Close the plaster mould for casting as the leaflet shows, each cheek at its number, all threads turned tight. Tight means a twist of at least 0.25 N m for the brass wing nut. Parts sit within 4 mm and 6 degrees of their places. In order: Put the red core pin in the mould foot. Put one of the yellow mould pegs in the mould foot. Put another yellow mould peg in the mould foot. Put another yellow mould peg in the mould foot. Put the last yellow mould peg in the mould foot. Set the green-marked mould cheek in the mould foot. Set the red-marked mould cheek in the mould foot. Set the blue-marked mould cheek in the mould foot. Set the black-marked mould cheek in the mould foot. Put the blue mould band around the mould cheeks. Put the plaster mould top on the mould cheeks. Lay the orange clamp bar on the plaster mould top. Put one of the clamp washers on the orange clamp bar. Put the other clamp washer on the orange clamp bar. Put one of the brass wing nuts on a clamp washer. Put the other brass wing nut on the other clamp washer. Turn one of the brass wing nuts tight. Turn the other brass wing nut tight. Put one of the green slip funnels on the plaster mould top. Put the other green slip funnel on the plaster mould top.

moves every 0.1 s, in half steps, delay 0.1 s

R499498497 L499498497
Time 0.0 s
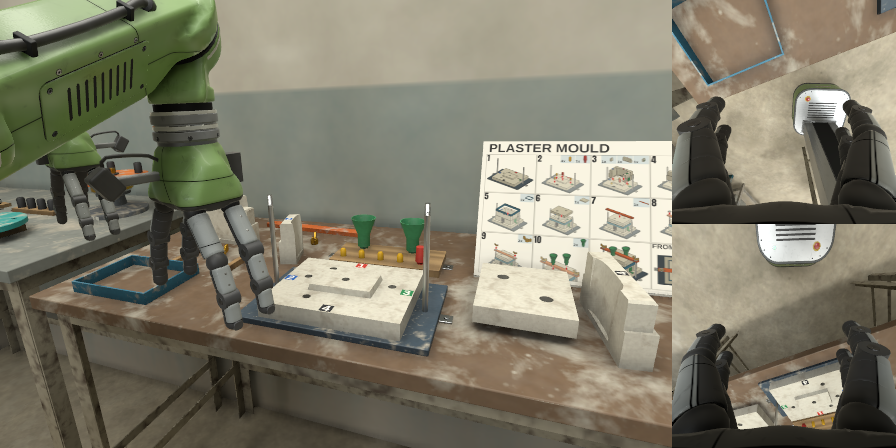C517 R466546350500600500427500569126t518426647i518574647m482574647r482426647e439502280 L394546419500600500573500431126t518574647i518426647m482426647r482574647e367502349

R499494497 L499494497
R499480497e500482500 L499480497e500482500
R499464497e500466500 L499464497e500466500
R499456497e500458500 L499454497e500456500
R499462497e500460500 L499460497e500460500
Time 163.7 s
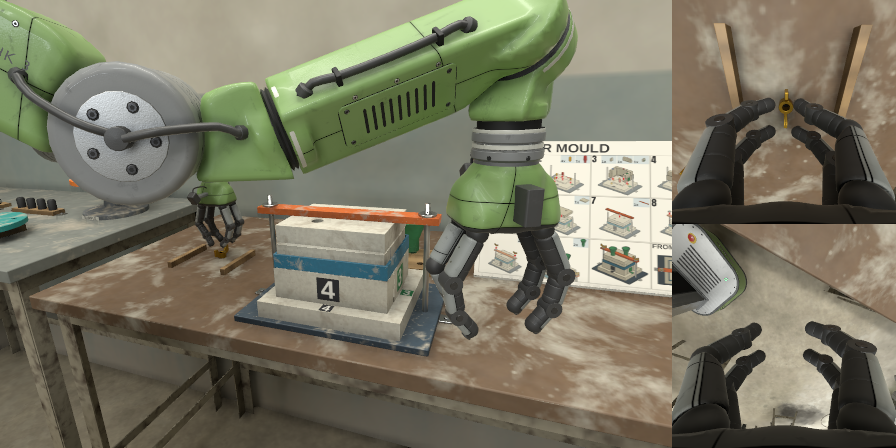C517 R538552342500600500600500509048t518468647i518532647m482531647r482469647e464505331 L427583493500600500407500537019t518517647i518482646m482483647r482517646e391510426

L496528498i500504500
L498518499t500494500i500504500m500505500r500495500
Lt500495500i500504500m500505500r500495500
Lt500495500i500504500m500505500r500495500
Lt500494500i500504500m500505500r500495500
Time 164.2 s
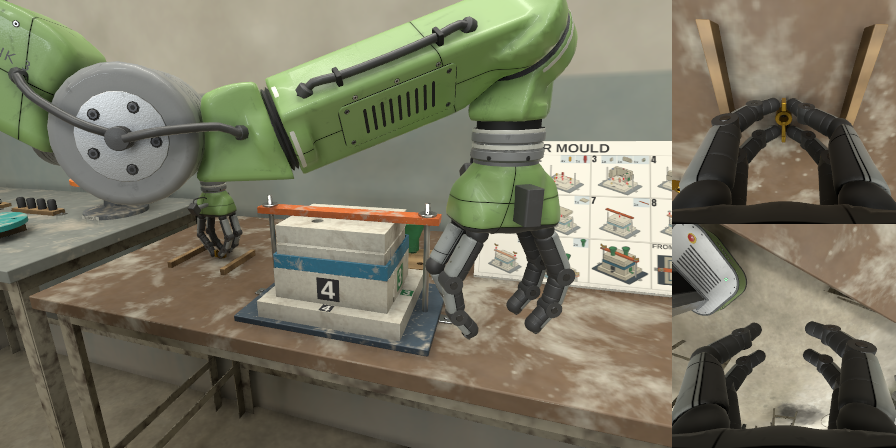C517 R538552342500600500600500509048t518468647i518532647m482531647r482469647e464505331 L427587493500600500407500537004t518508647i518488646m482490647r482510647e391511426

Lt500498500i500505500m500505500r500495500
Lt500493496i500511495m500511495r500489495
Lt500480488i500529483m500529482r500471482
Lt500469478i500542468m500542466r500458466
L500496500t500467476i500544465m500544463r500456463
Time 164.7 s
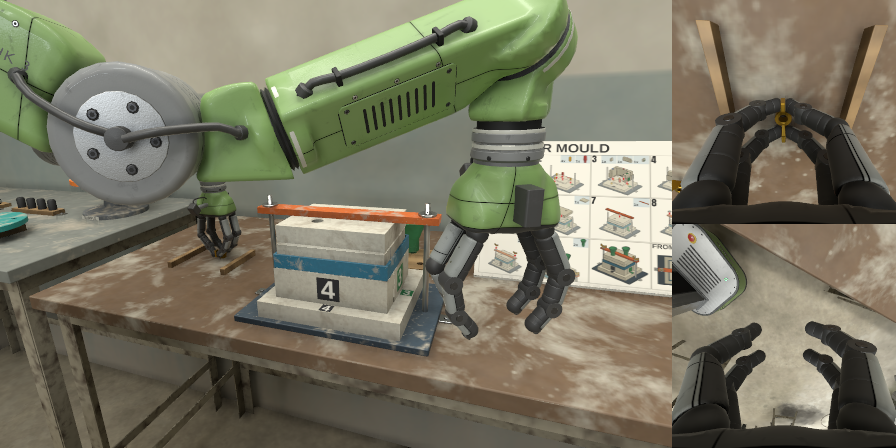C517 R538552342500600500600500509048t518468647i518532647m482531647r482469647e464505331 L427587493500600500407500537000t518505646i518491646m482493646r482507646e391511426

L500482500i500543465r500457464
L502468496t500469477
L511456483501504498500
L523448467501508498500
L537442445500516500500
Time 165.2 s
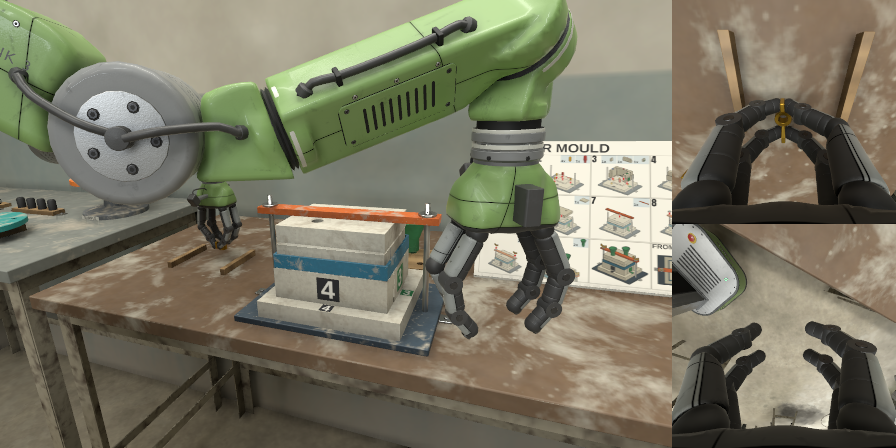C517 R538552342500600499600500509048t518468647i518532647m482531647r482469647e464505331 L430578490500600500408500540000t518505645i518491645m482493646r482507646e390510423

L549436429500520500500
L557428421500522500500
L560424420500522500500
L565424420497522501500
L569426425497522501500
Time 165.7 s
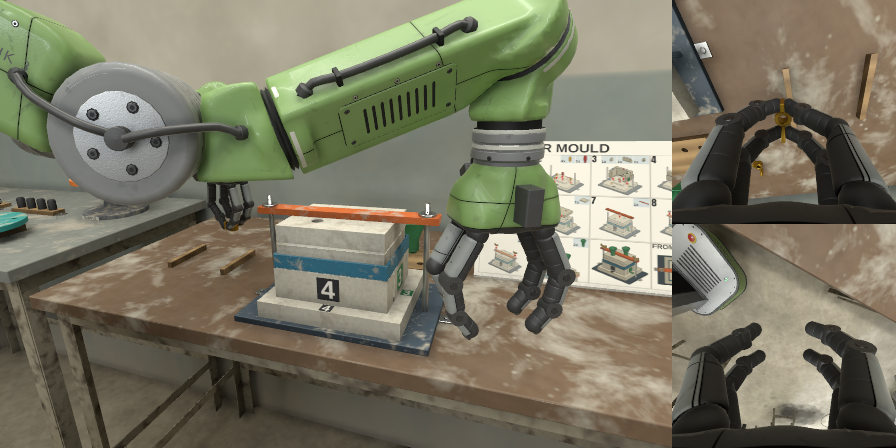C517 R538552342500600500600500509048t518468647i518532647m482531647r482469647e464505331 L444560470500600501417499556000t518505645i518491645m482493646r482507646e390505415

L572428429498524499500
L573428429498524499500
L573424429498524499500
L573424431498524499500
L565436437498520499500
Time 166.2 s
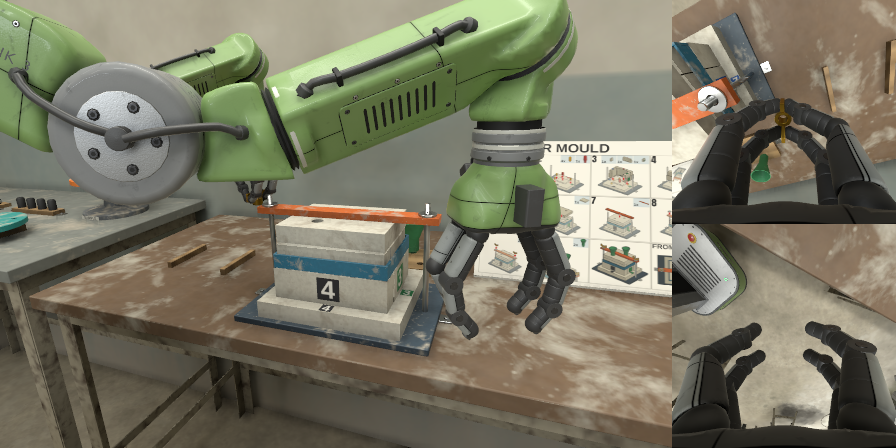C517 R539552342500600499600500509048t518468647i518532647m482531647r482469647e464505331 L464541452500600501431499573000t518505645i518491645m482493646r482507646e397495415

L557450444498516499500
L543470454498510499500
L530486468
L513496482
hold
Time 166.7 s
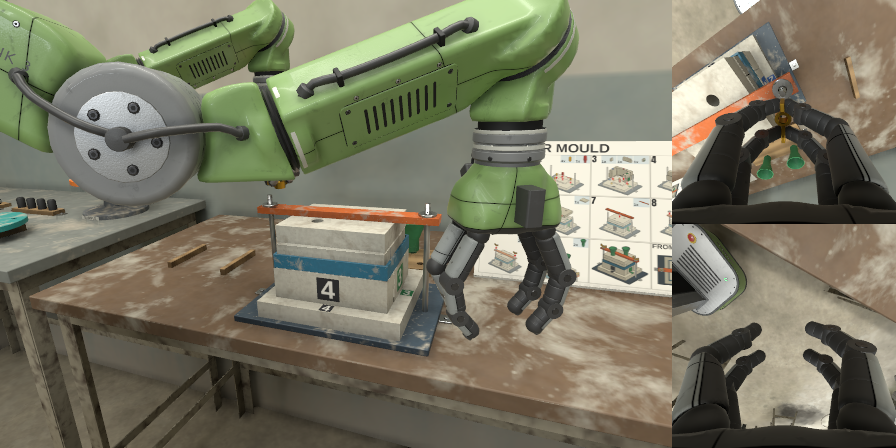C517 R539552342500600500600500509048t518468647i518532647m482531647r482469647e464505331 L474534441500600501437500578000t518505645i518491645m482493646r482507646e404490414

hold
hold
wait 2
L497500501
L496500503
Lt500470479m500544463
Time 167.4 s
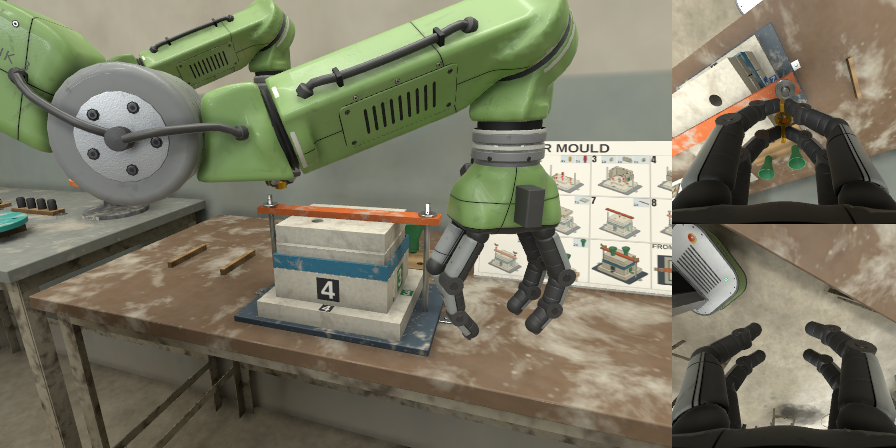C517 R539552342500600500600500509048t518468647i518532647m482531647r482469647e464505331 L474534441501600501437500578000t518505645i518491645m482493646r482507646e404490414

hold
hold
L487498491500502500500
L477500484
L473502482
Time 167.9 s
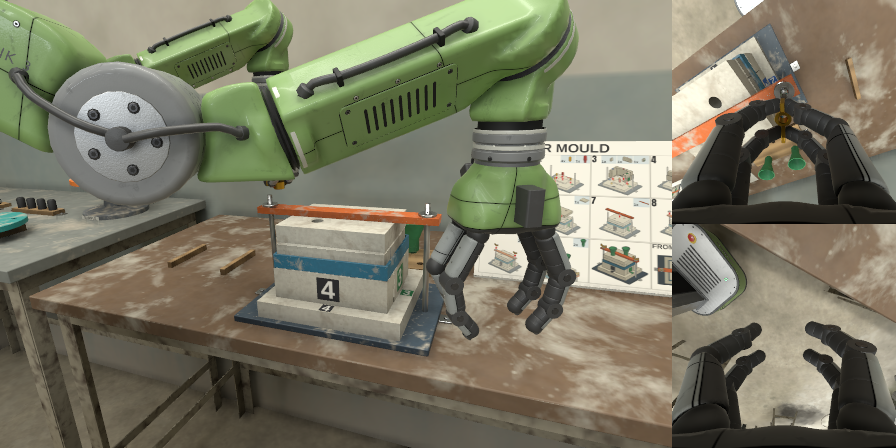C517 R539552342500600500600500509048t518468647i518532647m482531647r482469647e464505331 L472534440501600501438500578000t518505645i518491645m482493646r482507646e401491413

L477506484498502499500e481510493
L485510490
L492516498
L497518501
L497520501
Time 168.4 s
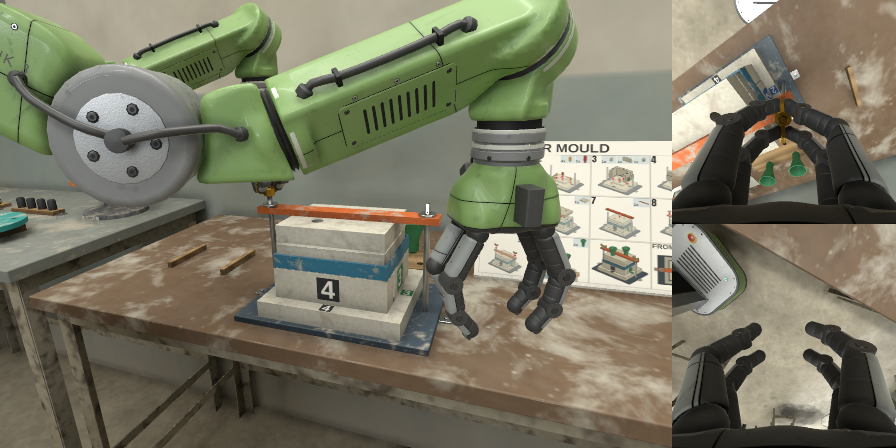C517 R539552342500600500600500509048t518468647i518532647m482531647r482469647e464505331 L469538438501600500439501579000t518505645i518491645m482493646r482507646e398493412

L498510499
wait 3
Lt500484491i500525486m500526485r500475486
Lt500501500i500501500m500501500r500499500
Li500499500m500499500r500501500
Lt500501500i500499500m500499500r500501500
Lt500501499i500499499m500499499r500501499
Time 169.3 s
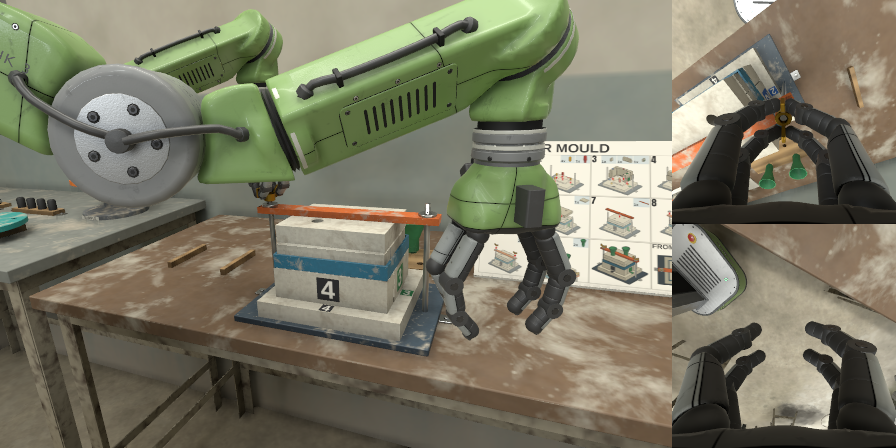C517 R539552342500600500600500509048t518468647i518532647m482531647r482469647e464505331 L469539438501600500439501579003t519507646i518489646m482491647r482509646e398494412

Lt500502499i500498499m500498499r500502499
Lt500509500i500493500m500493500r500507500
Li500492501m500492501
Lt500506501i500495501m500495501
Li500500501
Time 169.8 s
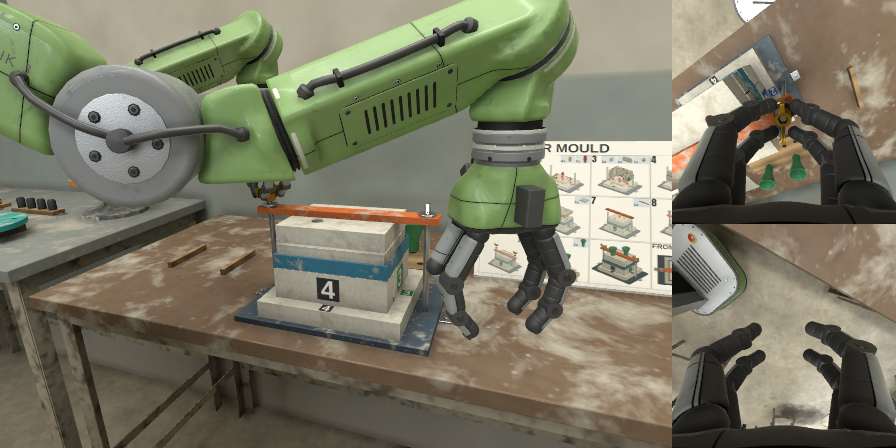C517 R539552342500600500600500509048t518468647i518532647m482531647r482469647e464505331 L469539438501600500439501579018t519516646i518482646m482484646r482515646e398494412

L498492499
L498478499
L497468501t500501500i500499500m500499500r500502500
L496464504i500499500
L488472519500498500500
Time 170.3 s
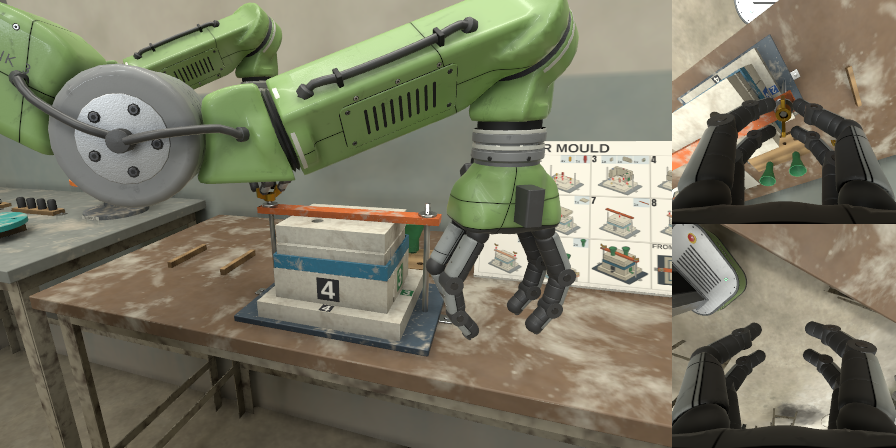C517 R539552342500600500600500509048t518468647i518532647m482531647r482469647e464505331 L469534438501600500439501579019t519517646i518482647m482483647r482517646e398491412

L478488538500496500500
L474512561500488500500
L477540578500476500500
L479562586501466503500
L480572589502464501500
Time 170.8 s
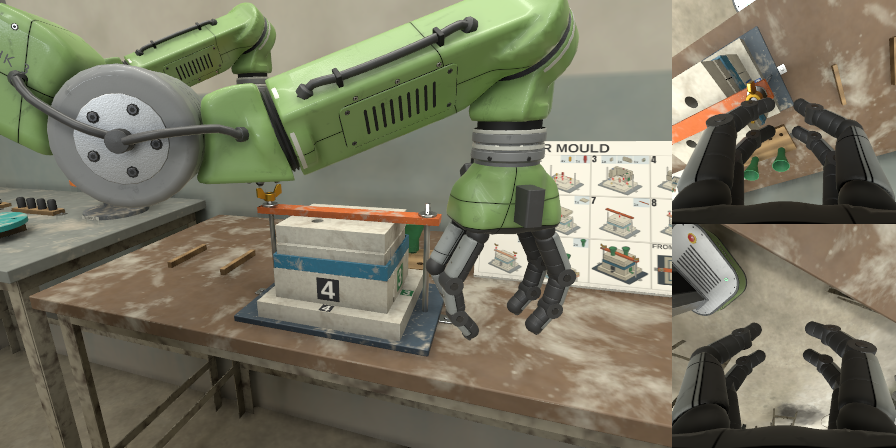C517 R538552342500600500600500509048t518468647i518532647m482531647r482469647e464505331 L464537452501600499429501571020t519518646i518482647m482482647r482518646e399493416

L479578590503464499500
L478580592503464499500
L479578590503466499500
L478576592503464499500
L479572586503464499500
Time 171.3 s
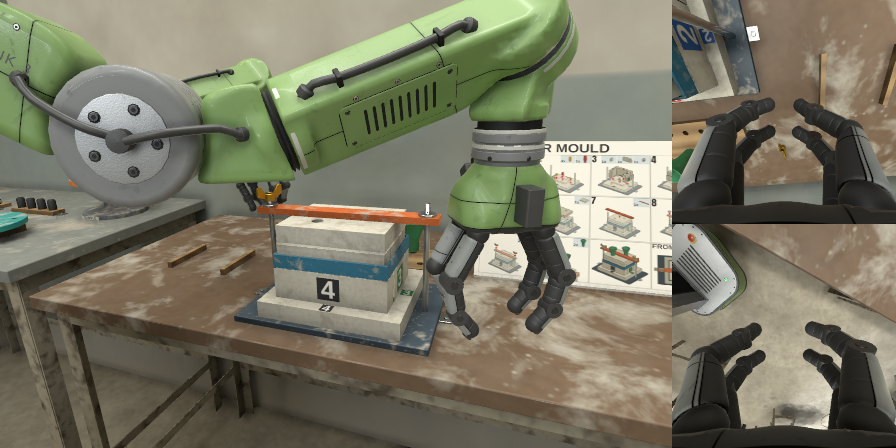C517 R539552342500600500600500509048t518468647i518532647m482531647r482469647e464505331 L460558476500600499411500545020t519518646i518482647m482482647r482518646e403500426

L483562574503468499500
L488550559503476499500
L492536538503484499500
L495522520503490499500
L496510507
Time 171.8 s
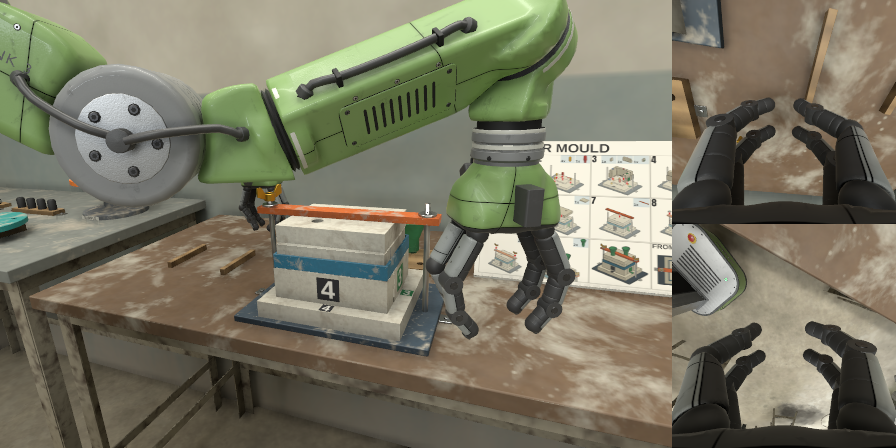C517 R539552342500600500600500509048t518468647i518532647m482531647r482469647e464505331 L457572492500600500403500523020t519518646i518482647m482482647r482518646e406502434

hold
hold
hold
hold
hold
L499498497
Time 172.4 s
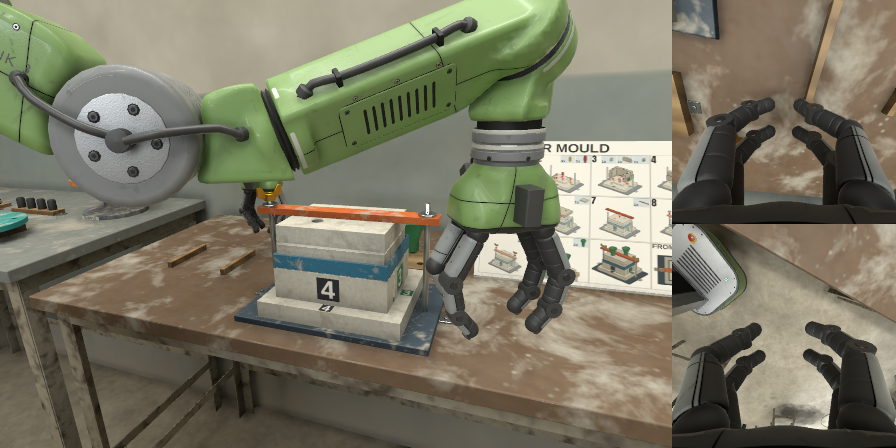C517 R538552342500600500600500509048t518468647i518532647m482531647r482469647e464505331 L457573492500600500403500522020t519518646i518482647m482482647r482518646e406502434

hold
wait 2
B503499500
B512496500
B524491501
B536486501
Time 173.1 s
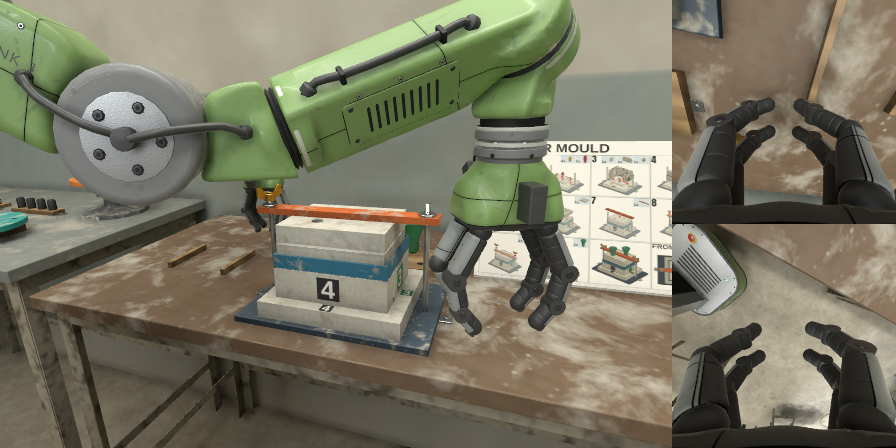C517 R542551343501600500600499509048t518468647i518532647m482531647r482469647e469505333 L460572493501600501403500522020t519518646i518482647m482482647r482518646e410502436

B544483501
B546483501
Le501510503 B543484501
Le501512503 B536487501
B525490501
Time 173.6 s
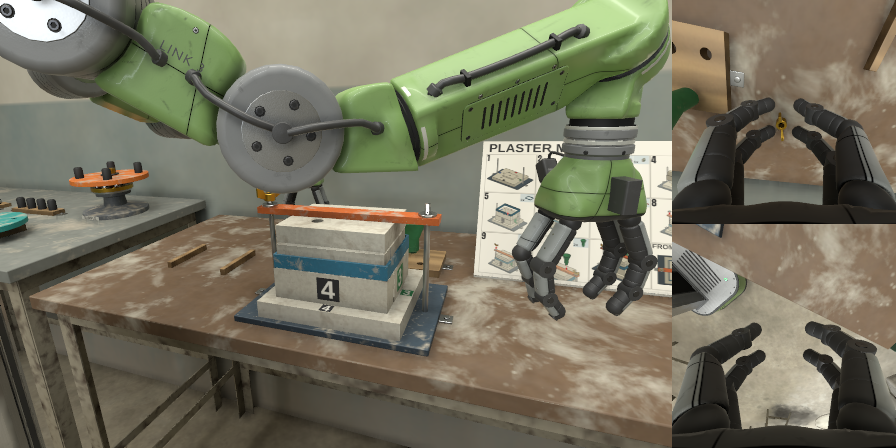C517 R568553352499600499600501509048t518468647i518532647m482531647r482469647e491505340 L485573502499600500402499522020t519518646i518482647m482482647r482518646e433503443

B511496500
hold
hold
R496496500
hold
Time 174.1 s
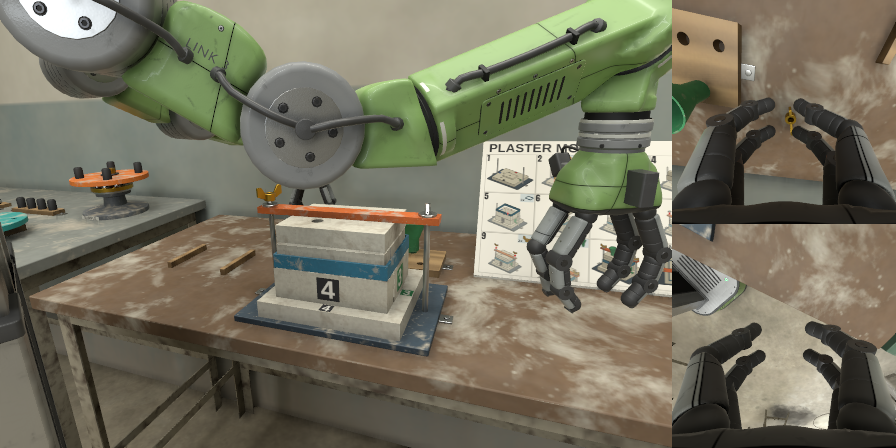C517 R567551352500600500600500509048t518468647i518532647m482531647r482469647e493505341 L485572502500600501402500522020t519518646i518482647m482482647r482518646e435503444

hold
hold
hold
hold
hold
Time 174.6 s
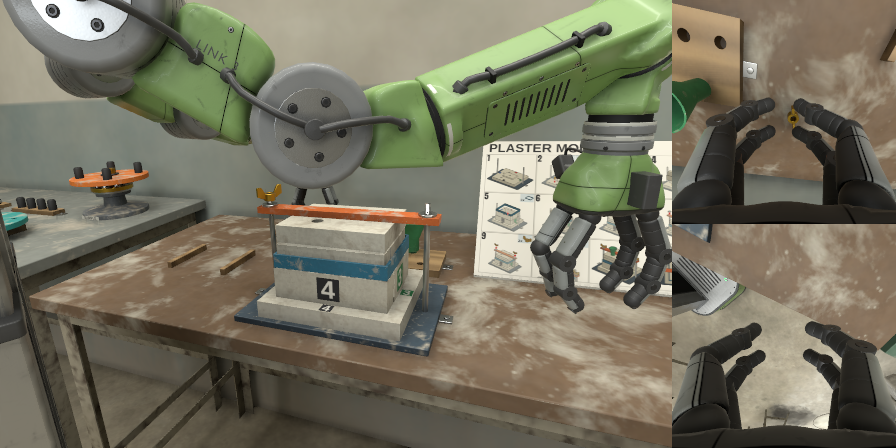C517 R569552352500600500600500509048t518468647i518532647m482531647r482469647e494505341 L487573502500600500402500522020t519518646i518482647m482482647r482518646e435503444

hold
L497508510500496500500
L495516522500492500500
L492522534500488500500
L489524539500486500500
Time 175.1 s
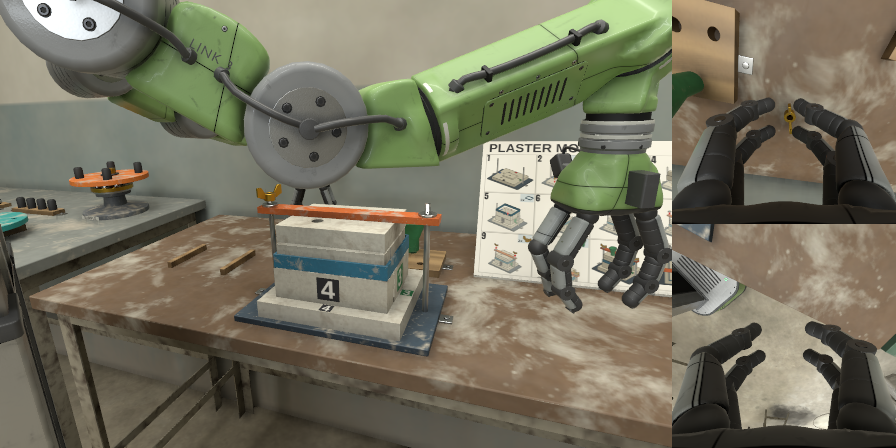C517 R569552352500600500600500509048t518468647i518532647m482531647r482469647e494505341 L485575506500600500401500517020t519518646i518482647m482482647r482518646e436503447

L488522532500488500500
L491514522501492498500
L495506511501494498500
L496500503
hold
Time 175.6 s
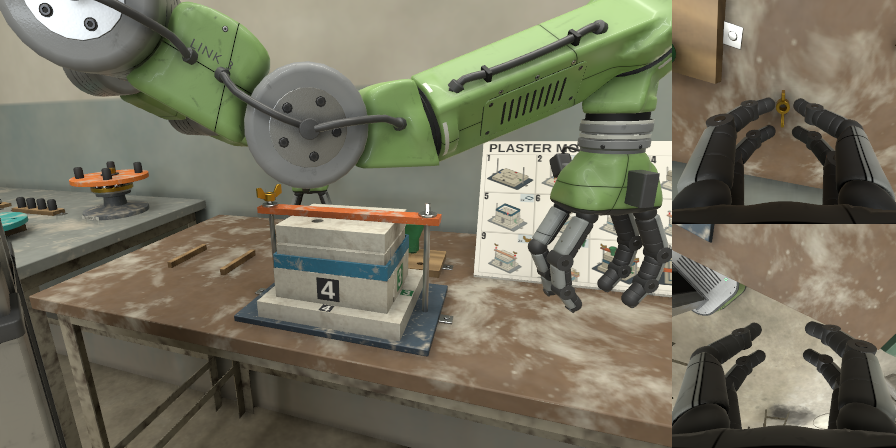C517 R568552352500600500600500509048t518468647i518532647m482531647r482469647e494505341 L484579512500600500400500510020t519518646i518482647m482482647r482518646e437502451

hold
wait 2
L500498500
hold
hold
L499500497
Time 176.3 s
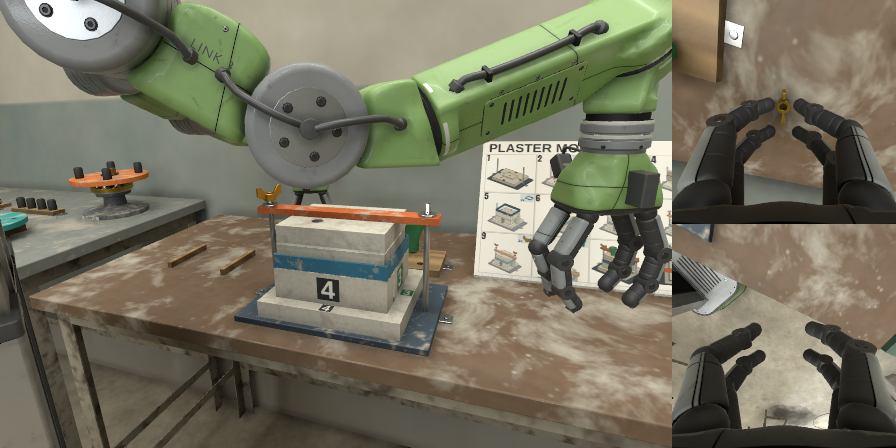C517 R569552352500600500600500509048t518468647i518532647m482531647r482469647e494505341 L484579512500600500400500510020t519518646i518482647m482482647r482518646e438502451

hold
L498502499
L498514499500502500500
L499528497t500498500i500503500m500503500r500498500
L499534497t500496500i500505500m500505500r500496500
L498532499t500496500i500505500m500505500r500496500
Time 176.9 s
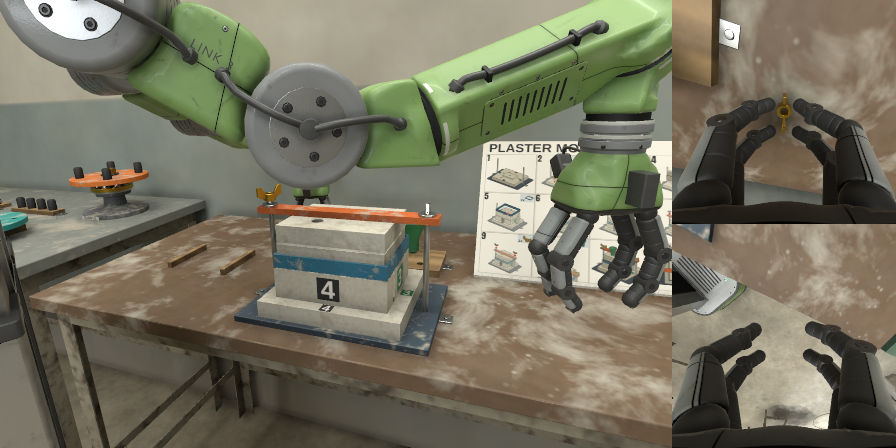C517 R569552352500600500600500509048t518468647i518532647m482531647r482469647e494505341 L484584512500600500401500510016t519516646i518484647m482484647r482517646e438503452

L498520499t500496500i500506500m500506500r500496500
Lt500496501i500506500m500506500r500496501
Lt500496501i500506500m500506500r500496501
Lt500495500i500506500m500506500r500495500
Lt500494500i500505500m500505500r500494500
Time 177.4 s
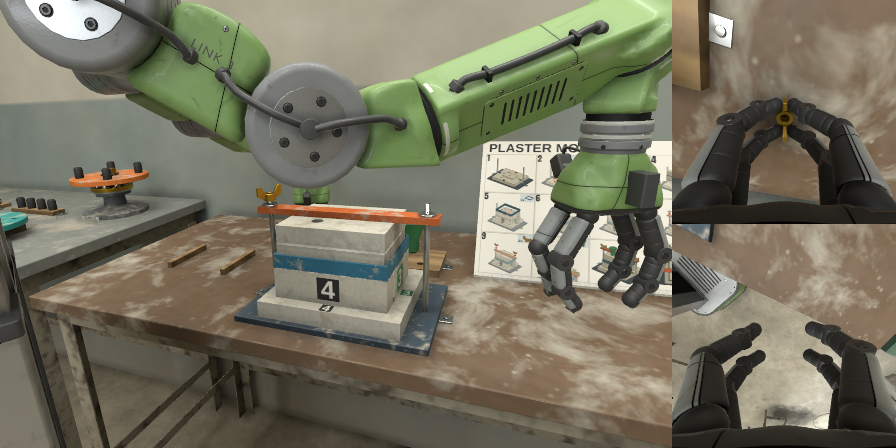C517 R569552352500600500600500509048t518468647i518532647m482531647r482469647e494505341 L484587512500600500401500511003t519510647i518491647m482492647r482511647e439503453

Lt500497499i500503499m500503499r500497499
Lt500485492i500522488m500521488r500478489
Lt500473483i500538472m500537473r500462474
Lt500466475i500547459m500545460r500454461
L498496499t500467476i500546461m500544462r500455463
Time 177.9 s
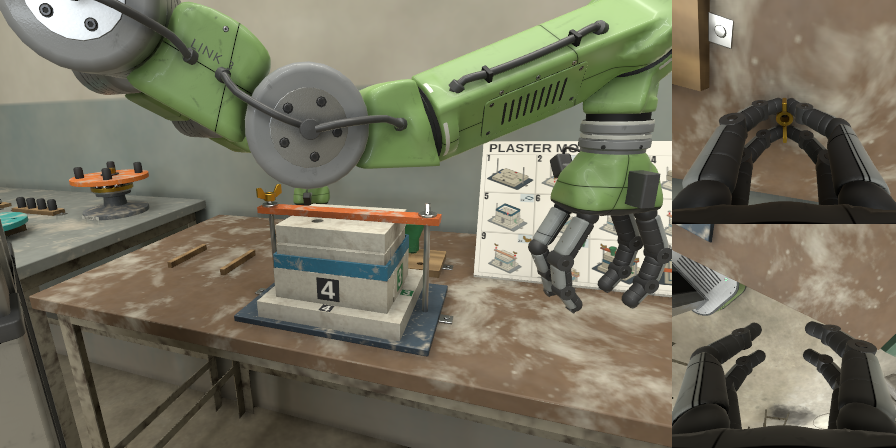C517 R569552352500600500600500509048t518468647i518532647m482531647r482469647e494505341 L484587512500600500401500510000t519507646i518493646m482494646r482508646e439503453

L498482499
L500468496t500468477r500456464
L508458484500502500500
L518456464500504500500
L531450442500506500500
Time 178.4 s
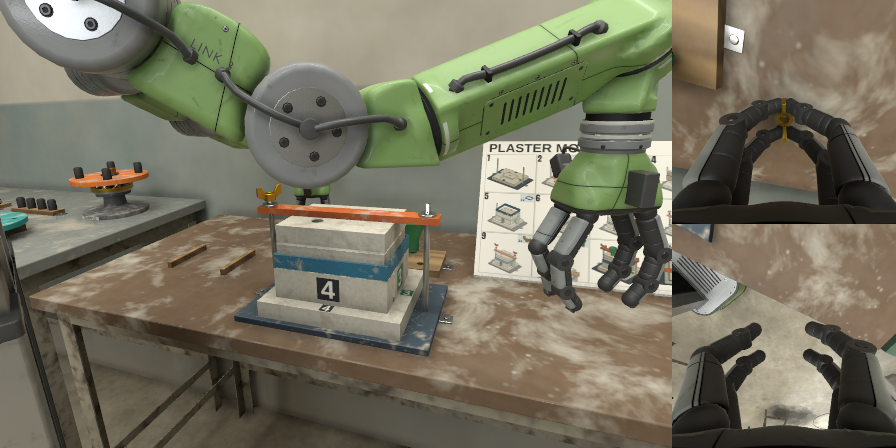C517 R569552352500600499600500509048t518468647i518532647m482531647r482469647e494505341 L486579509500600500401500512000t519507646i518493646m482494646r482508646e438503449

L544448421500506500500
L551444412500506500500
L553442408497508501500
L554440406497508501500
L554440406498508499500
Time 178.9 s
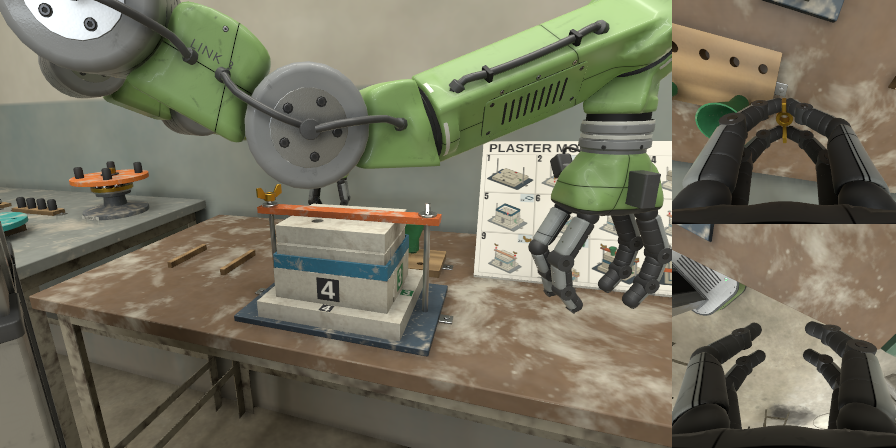C517 R569552352500600500600500509048t518468647i518532647m482531647r482469647e494505341 L499565486500600501402500518000t519507646i518493646m482494646r482508646e438500438

L554438406498508499500
L555436409497508501500
L555436409497508501500
L557438408498508499500
L558442406498508499500
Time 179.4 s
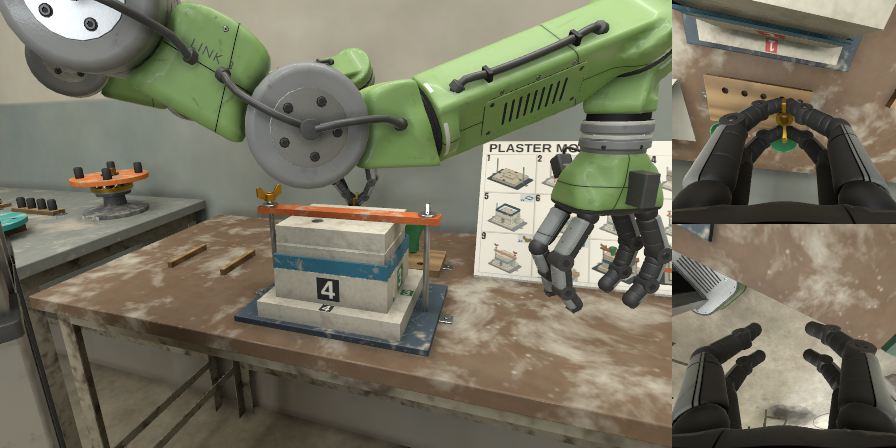C517 R569552352500600500600500509048t518468647i518532647m482531647r482469647e494505341 L514549462501600501403500525000t519507646i518493646m482494646r482508646e443493430

L559446404500508500500
L560456403500508500500
L559466400498508499500
L558474397498508499500
L554480397498508499500
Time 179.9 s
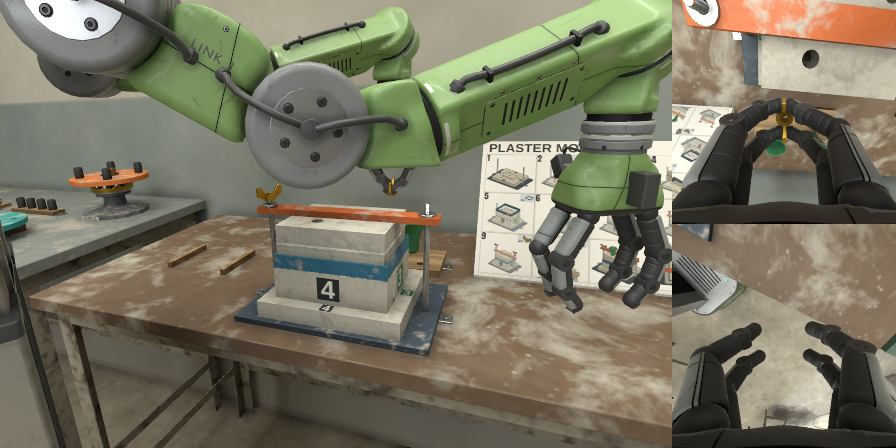C517 R569552352500600500600500509048t518468647i518532647m482531647r482469647e494505341 L530538436500600501405500532000t519507646i518493646m482494646r482508646e454485423

L544480408498508499500
L532478422498506499500
L522482442498504499500
L513488462
L504494482
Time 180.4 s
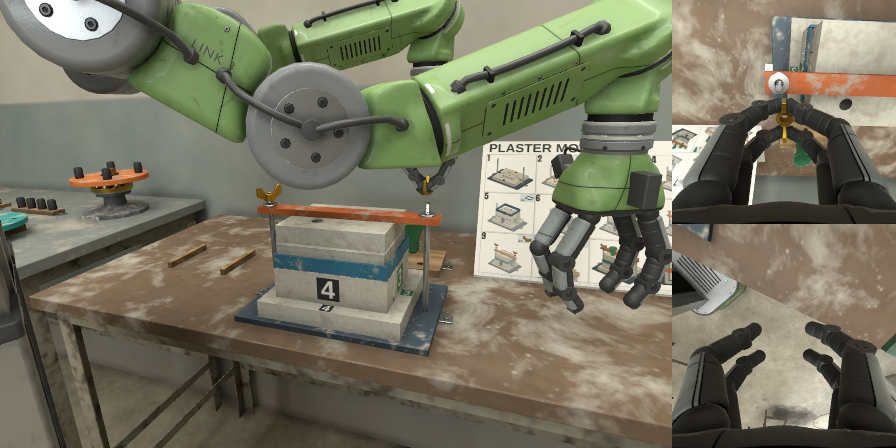C517 R569552352500600500600500509048t518468647i518532647m482531647r482469647e494505341 L539534417500600500407500536000t519507646i518493646m482494646r482508646e461480416

Li500546460r500456465
hold
hold
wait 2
L495498502
hold
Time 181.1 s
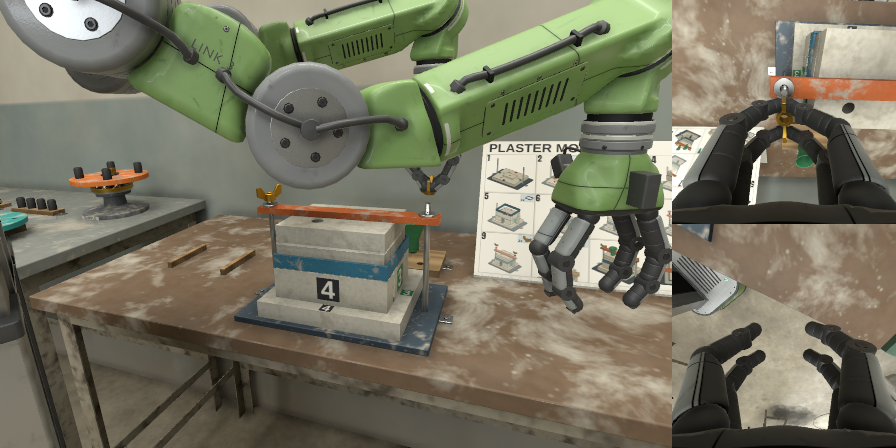C517 R569552352500600500600500509048t518468647i518532647m482531647r482469647e494505341 L539534417500600500407500536000t519507646i518493646m482494646r482508646e462480416

hold
hold
L493500487503502499500
L488502474505502498500
L487502469
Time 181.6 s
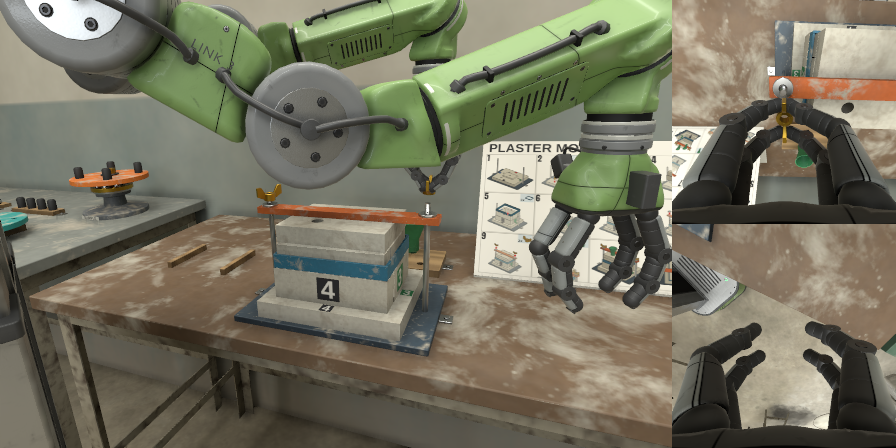C517 R569552352500600500600500509048t518468647i518532647m482531647r482469647e494505341 L538534415501600501407500537000t519507646i518493646m482494646r482508646e460480414

L487504473504500497500
L492510485
L494516495
L498518499
L497520501
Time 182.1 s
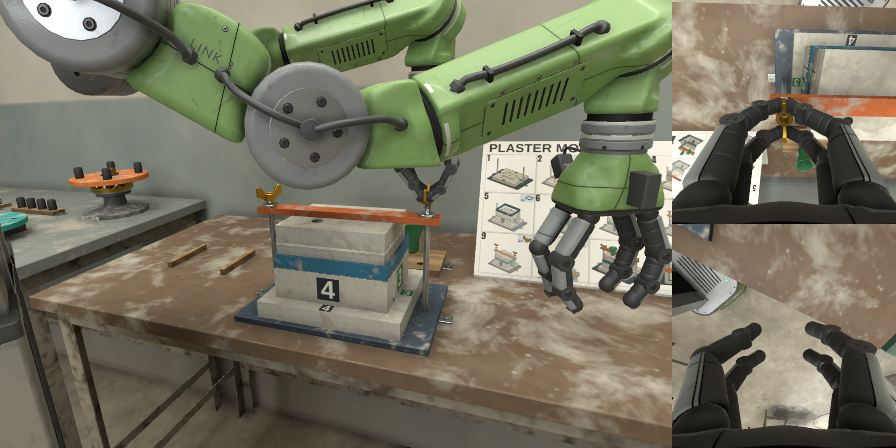C517 R569552352500600500600500509048t518468647i518532647m482531647r482469647e494505341 L537537411502600503407501537000t519507646i518493646m482494646r482508646e459482412

L497512501
hold
Lt499469479
hold
Lt500475485i500538473m500536474r500464476e505514498
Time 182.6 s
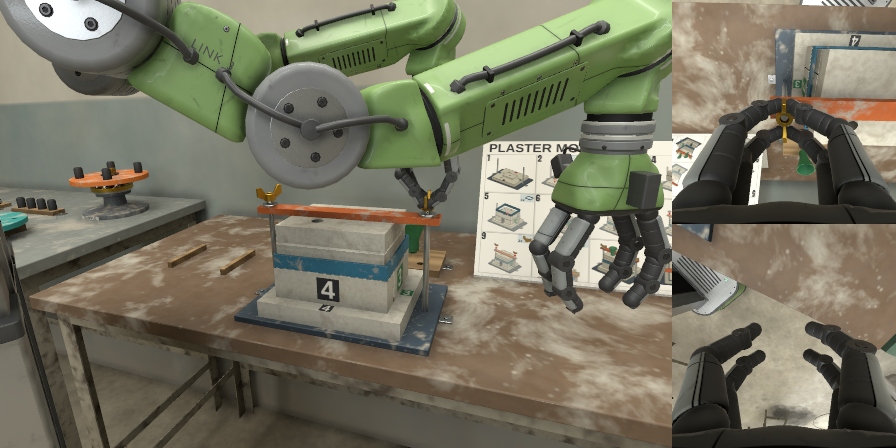C517 R569552352500600500600500509048t518468647i518532647m482531647r482469647e494505341 L537539411502600502407501537000t518507646i518493646m482494646r482508646e459483413

Lt500491496i500515493m500514493r500486494e505514498
Lt501500500i500500501m500499500r500500501
Lt500501500i500499500r500501500
Lt500501499i500499499m500499499r500501499
Lt500502499i500499499m500499499r500502499
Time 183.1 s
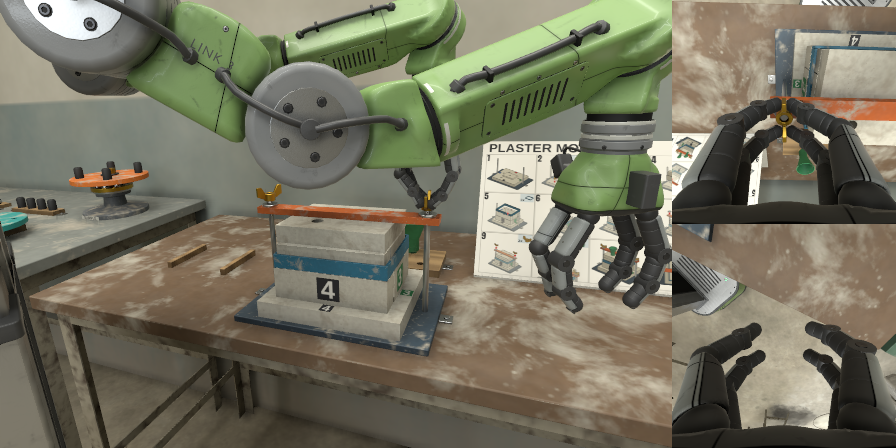C517 R569552352500600500600500509048t518468647i518532647m482531647r482469647e494505341 L537539411502600503407501537003t519509646i518490647m482492647r482511647e459484412

Lt500506500i500495500m500494500r500505500
Lt500508501i500492500m500490500r500507500
Lt500505501m500492500r500505500
Li500497500m500496500
R497496501500498500500 L497496501
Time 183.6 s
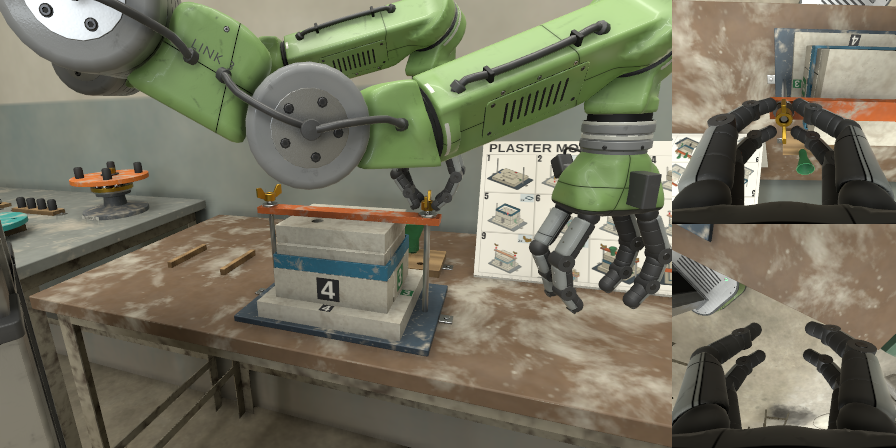C517 R569552352500600500600500509048t518468647i518532647m482531647r482469647e494505341 L537539411502600503407500537018t519516646i518483646m482483646r482517646e459484412

R494494508500490500500 L497484501
R491490518500478500500 L497470501t500503500i500497500m500497500r500503500
R487484527500464500500 L492464503500502500500t500509500i500491500m500492500r500508500
R482480536500454500500 L485466508t500514500i500486500m500487500r500513500
R479478546501444498500 L467478521500508500500t500512500i500488500m500488500r500512500
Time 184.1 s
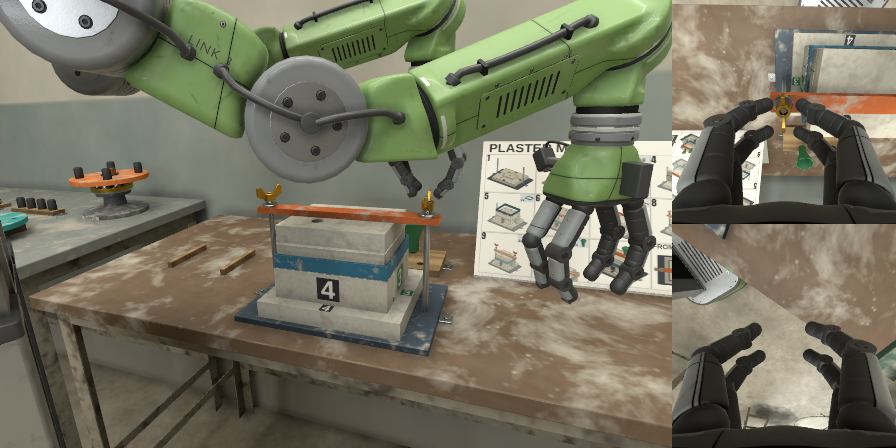C517 R567549357500600500594500533048t518468647i518532647m482531647r482469647e493503342 L536533411502600503408501538034t519525647i518475647m482476646r482524647e458482413

R477476551500438500500 L446492536499512502500
R475472555500434500500 L424504549499518502500e437530518
R475472555500432500500 L408512559499522502500
R475472555500432500500 L397514567499524502500
R476474553500434500500 L395510571499522502500e417532514
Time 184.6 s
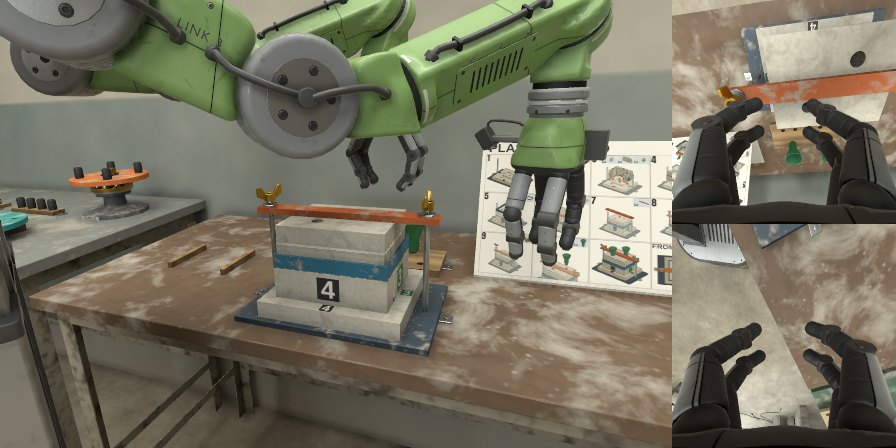C517 R561543371500600499559500581048t518468647i518532647m482531647r482469647e491498345 L516534424502600502415501553048t519532647i518468647m482468646r482532647e440488417

R474474552502434501500 L394504572501524503500e420532512
R474474552502434501500 L397502571500524504500e428528506
R474472552500432500500 L400504571500524504500e434524503
R473474549500432500500 L403512563500524504500
R471474548502434501500e500488513 L412522541501520503500
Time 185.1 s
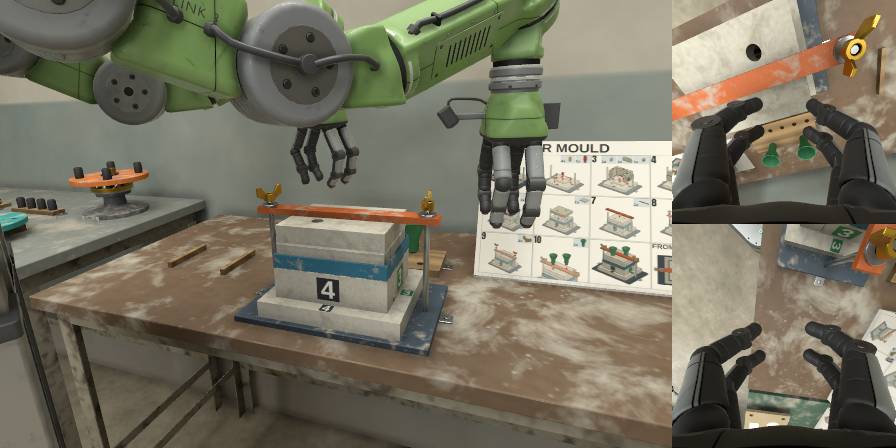C517 R555536385501600499502501600048t518468647i518532647m482531647r482469647e490492348 L491535443502600501428500570048t519532647i518468647m482468646r482532647e420496418

R469476549502434501500 L424526518501514503500
R468476551500434500500e501496516 L432506493501510503500
R466476550500432500500e500492518 L439480474501508503500
R464482549500432500500e498494517 L445468466501506503500e452482480
R463486546500434500500e496496516 L456468467499506502500e462488486
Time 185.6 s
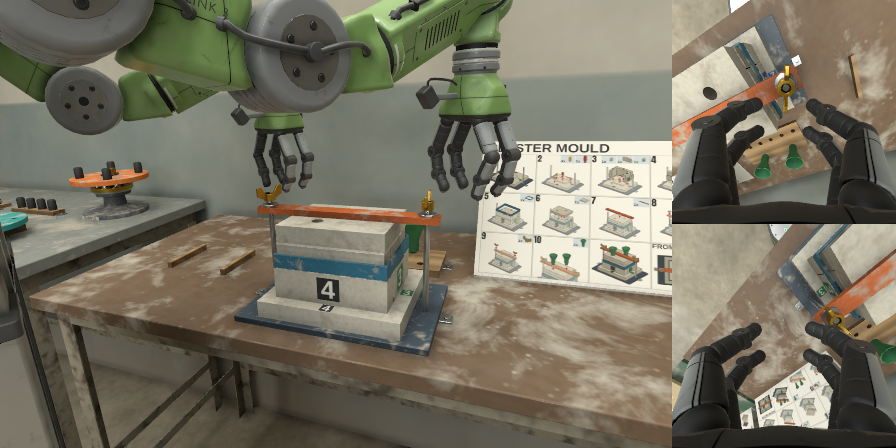C517 R547530399501600500444501583048t518468647i518532647m482531647r482469647e489490352 L473534441501600501435500576048t519532647i518468647m482468646r482532647e405496413

R463490546502434501500e496498516 L470490476
R464492545502436501500 L483514485
R468500538500442500500 L492530494
R471508530500452500500 L498532499
R481522520502468501500 L498520499
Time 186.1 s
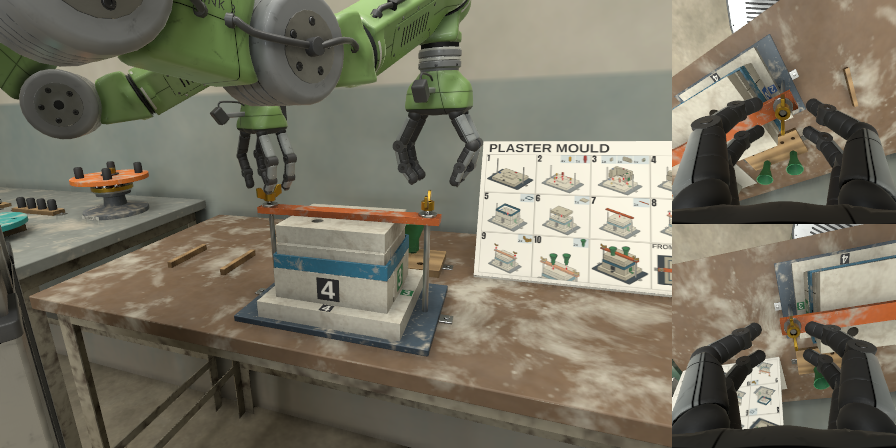C517 R538530410501600500409501542048t518468647i518532647m482531647r482469647e488489355 L469537438500600501437500577048t519532647i518468647m482468646r482532647e401499411

R489532508500482500500 L499506497
R495536502500492500500
R496532498
R498520499
L498500499
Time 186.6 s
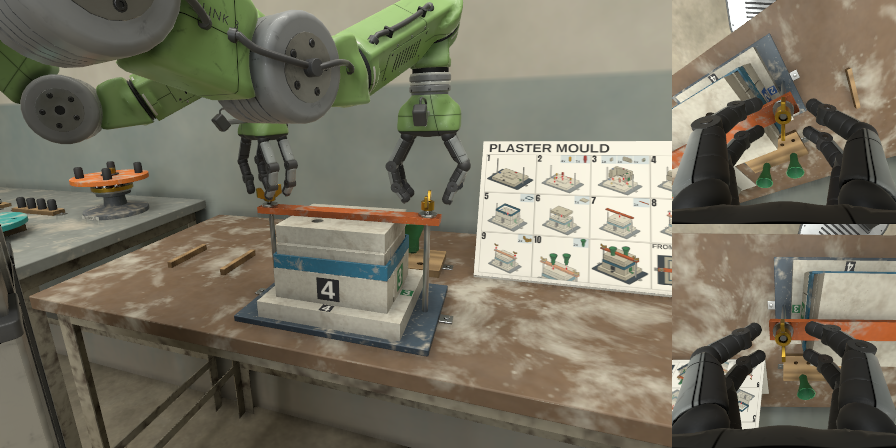C517 R537538411500600500406500534048t518468647i518532647m482531647r482469647e487494355 L469538438500600501437500577048t519532647i518468647m482468646r482532647e401500411

hold
hold
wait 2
R499500497
L500500496
hold
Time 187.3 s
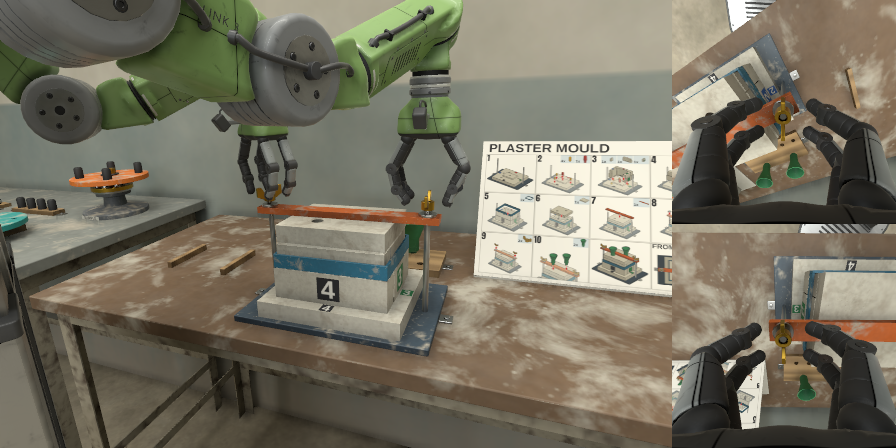C517 R537538411500600500406500534048t518468647i518532647m482531647r482469647e487494355 L469538437500600501437500577048t519532647i518468647m482468646r482532647e401500412

R499498497
hold
hold
R476498472500498500500 L467498490500498500500
R456498449502496501500 L437498482497496501500
R446498453 L429498489
